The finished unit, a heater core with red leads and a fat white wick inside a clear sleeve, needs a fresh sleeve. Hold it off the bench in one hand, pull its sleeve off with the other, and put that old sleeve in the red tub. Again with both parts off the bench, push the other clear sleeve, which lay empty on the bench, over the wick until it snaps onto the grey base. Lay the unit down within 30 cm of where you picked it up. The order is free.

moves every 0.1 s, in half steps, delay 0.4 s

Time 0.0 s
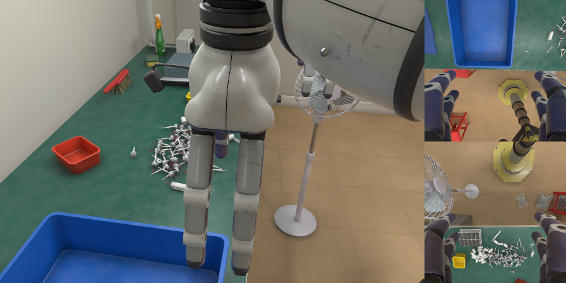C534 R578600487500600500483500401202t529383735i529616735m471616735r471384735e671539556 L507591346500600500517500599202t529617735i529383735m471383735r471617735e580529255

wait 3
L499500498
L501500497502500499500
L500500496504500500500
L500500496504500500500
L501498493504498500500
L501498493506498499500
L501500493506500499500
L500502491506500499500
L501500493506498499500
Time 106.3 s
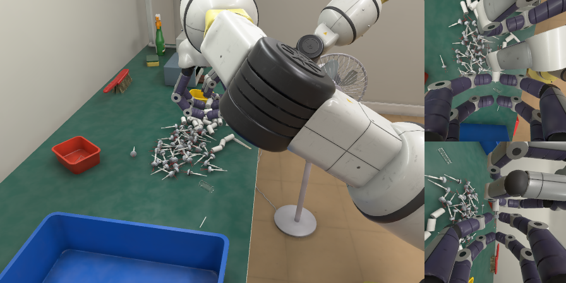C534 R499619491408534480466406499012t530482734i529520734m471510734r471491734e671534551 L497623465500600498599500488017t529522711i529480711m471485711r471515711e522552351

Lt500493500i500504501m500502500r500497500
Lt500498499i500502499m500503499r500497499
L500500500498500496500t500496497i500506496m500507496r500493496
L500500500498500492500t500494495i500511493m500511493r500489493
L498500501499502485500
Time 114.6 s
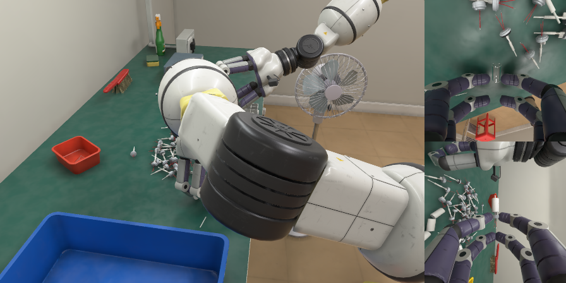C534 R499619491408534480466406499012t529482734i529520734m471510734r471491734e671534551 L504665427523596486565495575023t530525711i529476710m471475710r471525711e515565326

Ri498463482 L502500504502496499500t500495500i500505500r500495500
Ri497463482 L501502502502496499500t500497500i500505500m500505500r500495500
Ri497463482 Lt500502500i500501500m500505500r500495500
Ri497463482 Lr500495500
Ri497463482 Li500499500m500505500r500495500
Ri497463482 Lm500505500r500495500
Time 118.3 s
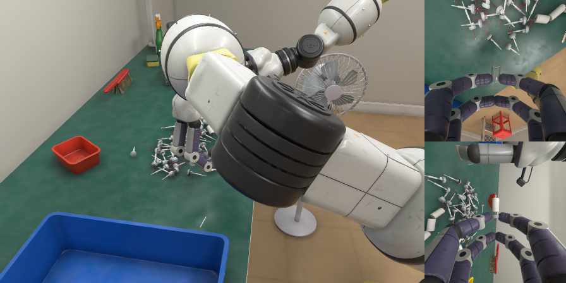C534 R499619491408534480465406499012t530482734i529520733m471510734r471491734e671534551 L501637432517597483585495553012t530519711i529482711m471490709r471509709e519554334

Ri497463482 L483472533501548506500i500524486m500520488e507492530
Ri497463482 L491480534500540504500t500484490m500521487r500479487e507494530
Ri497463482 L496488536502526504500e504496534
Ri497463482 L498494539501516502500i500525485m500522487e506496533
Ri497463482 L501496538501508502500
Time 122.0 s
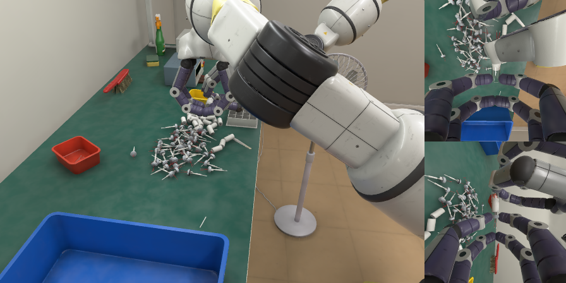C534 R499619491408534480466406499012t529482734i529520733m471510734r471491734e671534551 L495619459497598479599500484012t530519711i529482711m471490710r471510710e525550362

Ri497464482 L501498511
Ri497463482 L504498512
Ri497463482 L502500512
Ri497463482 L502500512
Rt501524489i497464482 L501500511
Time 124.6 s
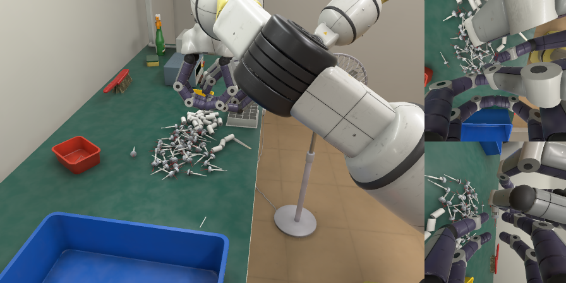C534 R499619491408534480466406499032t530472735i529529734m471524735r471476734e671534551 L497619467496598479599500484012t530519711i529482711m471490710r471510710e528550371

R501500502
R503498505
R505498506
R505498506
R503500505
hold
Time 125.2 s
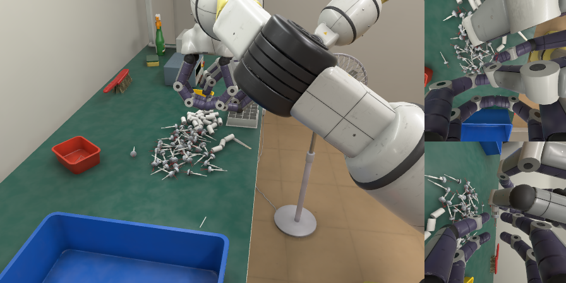C534 R499619491408534480466406499026t530474735i529526734m471525734r471474734e671534551 L497619467496598479599500484012t530519711i529482711m471490710r471510710e528550371

hold
hold
Rt499505500i500495500m500495500r500504500
hold
R501500502t500505500i500495500r500504500
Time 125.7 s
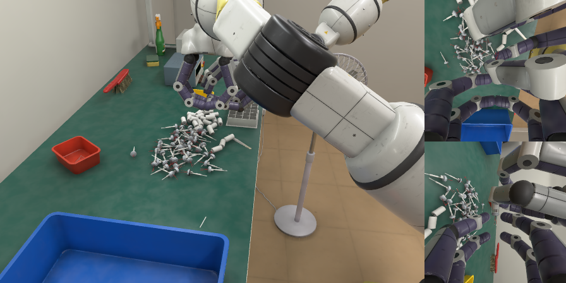C534 R500619493408534480466406499026t530474735i529526734m471525734r471474734e672534553 L497619467496598479599500484012t530519711i529482711m471490710r471510710e528550371

Rt500505500i500495500m500495500r500504500
Rt500505500i500495500m500495500r500504500
Rt500501500i500499500r500504500
Rt500499499i500500499m500495500r500504500
Rm500495500r500504500
Rm500495500r500504500
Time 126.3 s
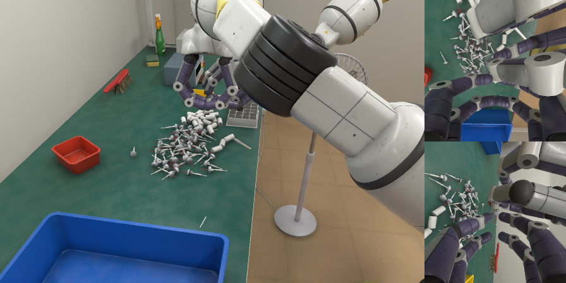C534 R500619493408534480466406499014t529481735i529521735m471519734r471479734e672534553 L497619467496598479599500483012t530519711i529482711m471490710r471510710e528550371

Rm500495500r500504500
Rt500499500r500504500
Rr500504500
Rr500501499
Rt500510497i500486495m500485494r500513494
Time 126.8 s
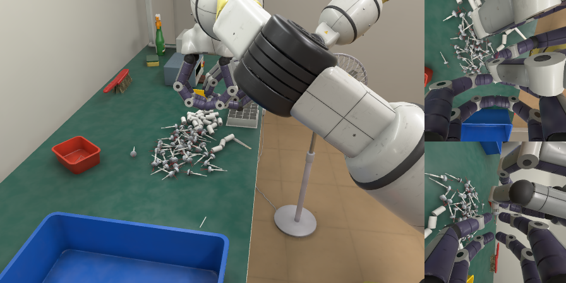C534 R500619493408534480466406499015t529480734i529521734m471512735r471485734e672534553 L497619467496598479599500483012t530519711i529482711m471490710r471510710e528550371

Rt500519492i500473488m500472485r500526486
Rt500519491i500472487m500471484r500528485
Rt500509496i500485494m500479490r500521491 L500498504t500490494i501515492m500512493r500488493
Rt500511496i500484494m500475488r500525489 L503498510t500489493i501517490m500514491r500485491
Rt500514494i500481492m500471485r500529486 L503500514t500487492i501519488m500517490r500483489
Rt500517493i500478490m500468483r500532484 L504498516t500486491i501522487m500519488r500481488
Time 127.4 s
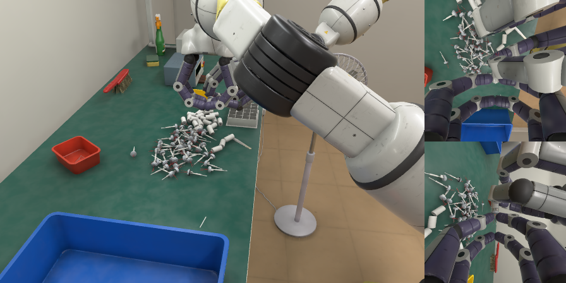C534 R500619493408534480466406499000t529487732i529511731m471508734r471488733e672534553 L497619467496598479599500483012t530519711i529482711m471490710r471510710e528550371

Rt501519491i500474487m500464480r500535481 L505498518t500484490i501524485m500521487r500479486
L505498518i501525484m500522486r500478486
Rt501519490r500536481 L505498518502500499500t500483489i501525484
Rt501519491i500472486
L503498505
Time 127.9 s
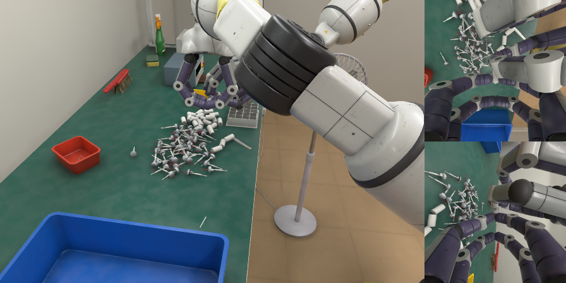C534 R500619495408534480466406499000t529488732i529511731m471508734r471489733e673535553 L497619468496598479599500484012t530519711i529482711m471490709r471509710e528550372

L502498499
L501498493
L500498491
L499498494
L499498498
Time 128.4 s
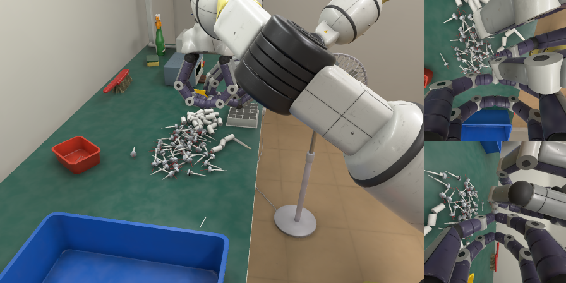C534 R501619495408534480466406499000t529488732i529511731m471508734r471489733e673535554 L497619469497598479599500484012t530519711i529482711m471490709r471509709e528551373

hold
hold
Rt500510496i500486494m500481491r500519492 L501498502500500500500
Rt499500500i500499500m500499500r500501500
Rt500498500i500502500m500502500r500498500
Rt500496500i500504500m500504500r500496500
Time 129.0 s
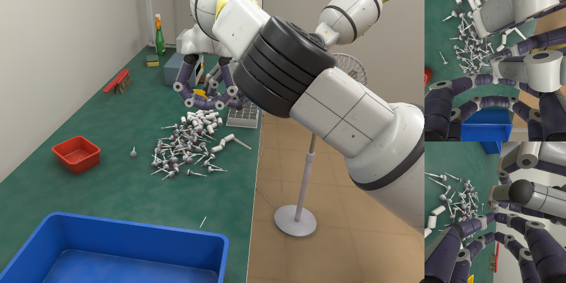C534 R500619493408534480466406499000t529488732i529511731m471508734r471489733e672534553 L497619467497598479599500483012t530519711i529482711m471490709r471509709e527550371

Rt501488501i500512501m500515500r500488500
Rt501481501i500521502m500519500r500484500
R499500498t500486501i500523503
Rt500495501i500510502m500509500 Lt500486492i500521488m500517490r500482490
Ri500500501 Lt500490494i500516491m500512493r500487493
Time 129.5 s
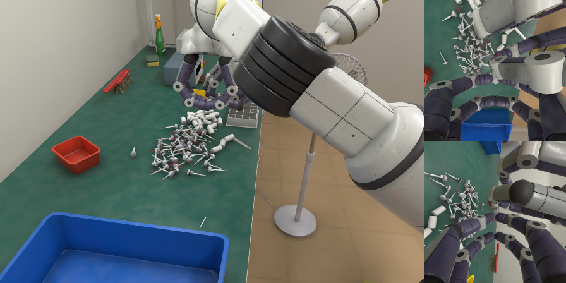C534 R500619493408534480466406499004t529484732i529514731m471511734r471485734e673534553 L497619467497598479599500483012t530519711i529482711m471490709r471509709e527550371

Ri500495501 Lt500492495i500512493m500509495r500490495
hold
hold
hold
R503500501
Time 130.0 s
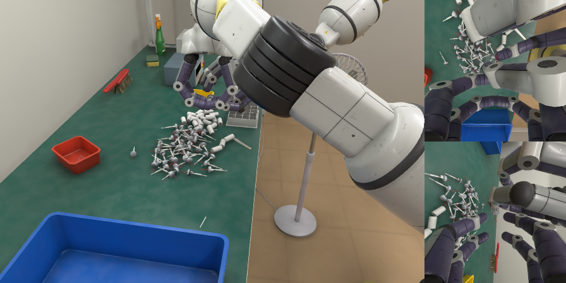C534 R500619493408534480466406499038t530470734i529533734m471530735r471470734e672534553 L497619467497598479599500483012t530519711i529482711m471490709r471509710e527550371

R509496504 L499500498
R519492510e520486503 L500500496
R536486517 L499500489
R553482524 L498500483
R565476534 L496502475
R570474536 L493504465499496498500
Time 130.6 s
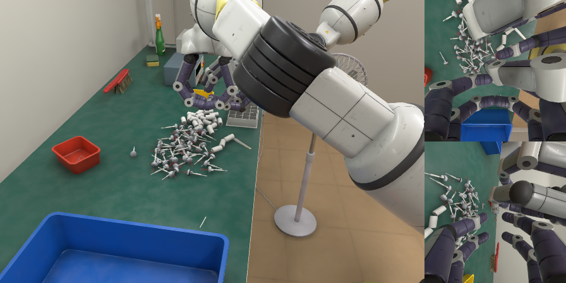C534 R502618494408534480466406499035t530470734i529530735m471530735r471470734e673534553 L497619467497598479599500483012t530519711i529482711m471489710r471509710e527550371

R573474537e581478526 L491508460499488498500e491498466
R574474538 L490512458498480496500t500491495i500513493m500511494r500489494e492500468
R570474536 L488518459497468495500
R559476532 L487526462499456494500t500490494i500516491m500514493r500487492
R547484525 L485534463499448494500t500488493i500518490m500516491r500485491
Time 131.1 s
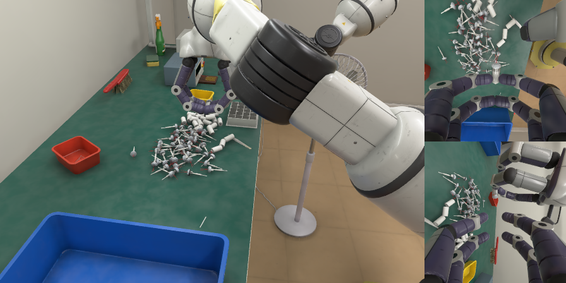C534 R517613501408533480466406499035t530470734i529530735m471530735r471470734e687530559 L496620461497598479599500485012t530519711i529482711m471489710r471509710e526550365

R533488517 L485536463499446494500t500487492i500520488m500518490r500482489
R519494510 L485536463498444492500t500485491i500523486m500520488r500480487e484520465
L485538463501444493500t500484489i500525484m500522486r500478485e484516461
L484540461501444493500r500478486e485518449
L486542460503444494500e484518438
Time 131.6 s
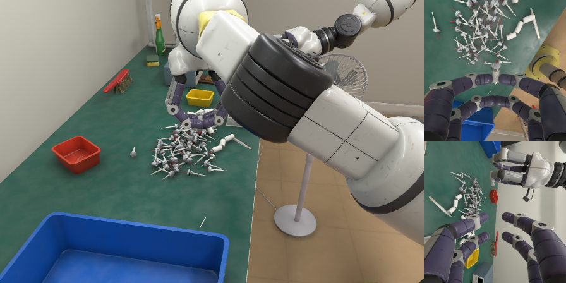C534 R533607509408534480466406499035t530470734i529530735m471530735r471470734e709526566 L493627450509597480596496526012t530519711i529482711m471490709r471509710e521554355

L486544460503444494500
L486546460503444494500
L487550462504446495500
R500500500 L488550463504448495500
L491548469504454495500e495520430
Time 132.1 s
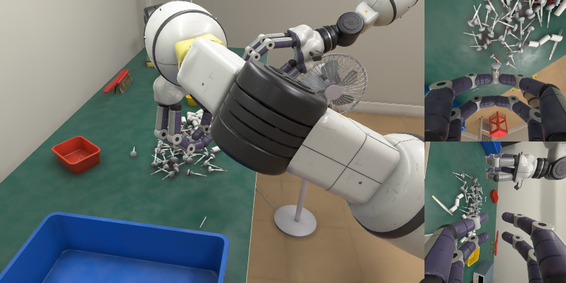C534 R534607510408534480466406499035t530470734i529530735m471530735r471470734e710526566 L490637441522597488574492567012t530519711i529482711m471490709r471509709e518557345

L492548475505466497500e497518443
L496546484504478498500e497518459
L497548490502488499500e496518475
L498542496
L499536498
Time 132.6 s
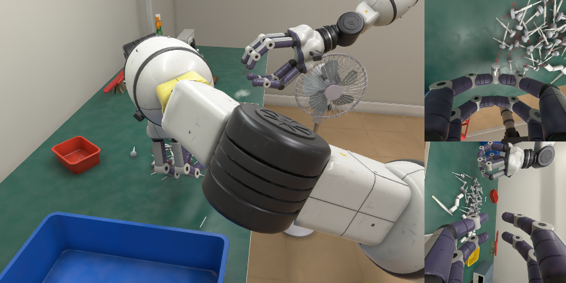C534 R534607510408534480466406499035t530470734i529530735m471530735r471470734e710526566 L487649433529596502535487593012t530519711i529482711m471490709r471509709e515563327

L500528500
L500520500t500487492i500521488m500517490r500482490
L500510500t500490494i500516491m500513493r500487493
L500504500t500492495i500512493m500509495r500491495
hold
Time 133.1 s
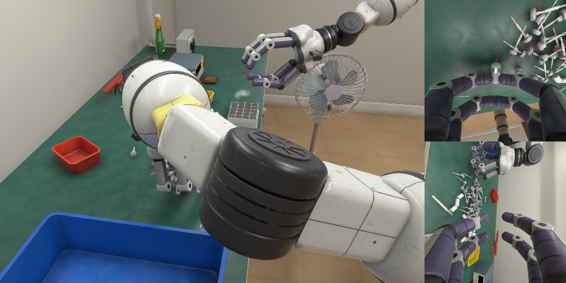C534 R534607510408534480466406499035t530470734i529530735m471530735r471470734e710526565 L487661431529595505528486595012t530519711i529482711m471490709r471509709e514568321

hold
L500502500
L500504500
L500508500
L500508500
L500510500501498502500
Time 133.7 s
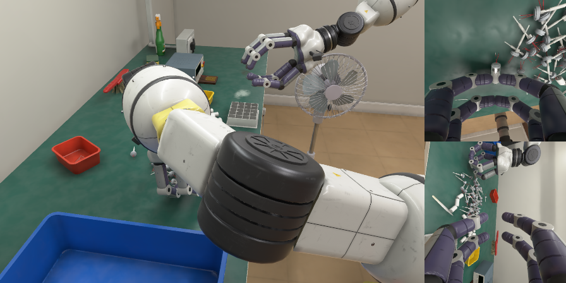C534 R534607510408534480466406499035t530470734i529530735m471530735r471470734e710526565 L487663431529596505528486595012t530519711i529482711m471490710r471510710e514569321

L500510500
L501510497
L499508498
L500500500t500490494i500516491m500513492r500486492
hold
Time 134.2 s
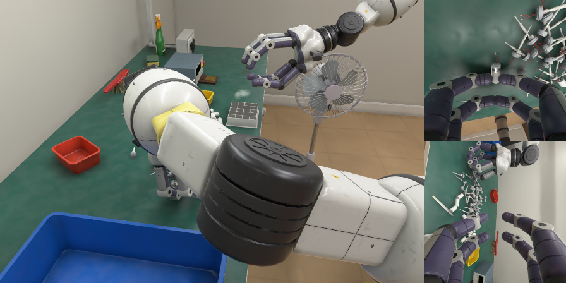C534 R534607510408534480466406499035t530470734i529530735m471530735r471470734e710526565 L487665431528596506527486595012t530519711i529482711m471490710r471510710e513570321

hold
Lm500513493
hold
hold
Lt500494497i500509495m500508496r500492496
Lt500499500i500501500m500501500r500499500
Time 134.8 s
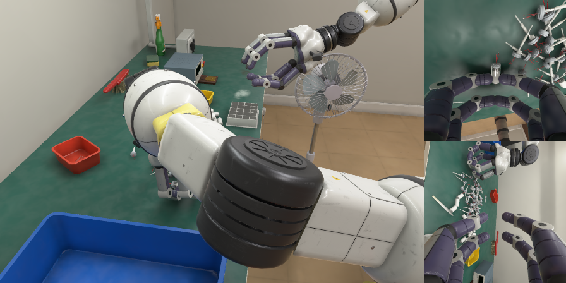C534 R534607510408534480466406499035t530470734i529530735m471530735r471470734e710526565 L487665431528596506527486595012t530519711i529482711m471490709r471509710e513570320

L499500498t500502500i500498500m500498500r500502500
Lt500504500i500496500m500496500r500504500
Lt500509500i500490500m500488500r500513500
Lt500511499i500491500m500486500r500515500
Lt500504499m500488500r500513500
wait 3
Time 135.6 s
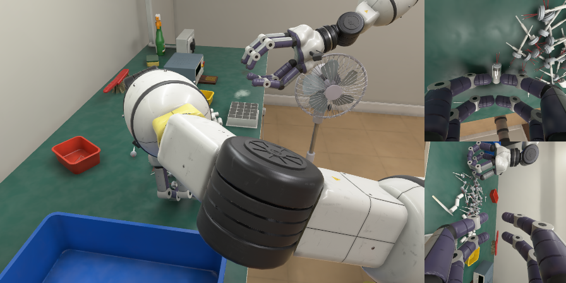C534 R534607510408534480466406499035t530470734i529530735m471530735r471470734e710526565 L487665431528596506527486595021t530524711i529478711m471485710r471515710e513570320

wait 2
L500494500
L500488500
L500476500
L500466500
L501446502
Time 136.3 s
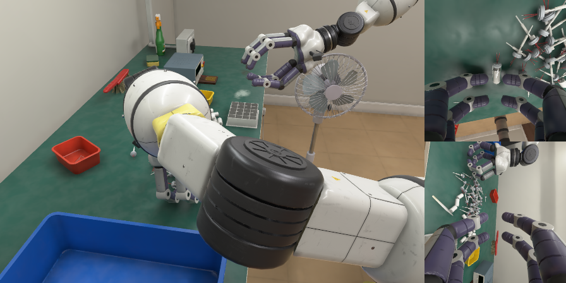C534 R534607510408534480466406499035t530470734i529530735m471530735r471470734e710526565 L487665431528596506527486595031t530528710i529472711m471473710r471528710e513570320

L501430502e510472506
L501414502e514464509
L501406502e514464511
L500408500e513468511
L501420502e512472514
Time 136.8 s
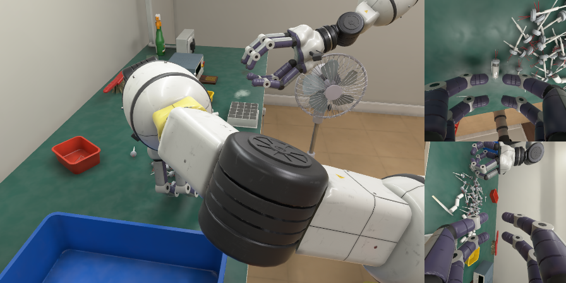C534 R534607510408534480466406499035t530470734i529530735m471530735r471470734e710526565 L487658431528596506527486595031t530528710i529472711m471473710r471528710e514568320

L501442502e509478513
L501464502e506486511
L500484500e502494508
Le501498506
hold
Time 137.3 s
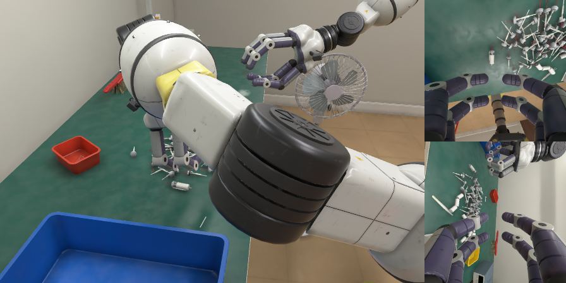C534 R534607510408534480466406499035t530470734i529530735m471530735r471470734e710526565 L487635431528596507527485595031t530528710i529472711m471473710r471528710e518559321

hold
hold
hold
hold
hold
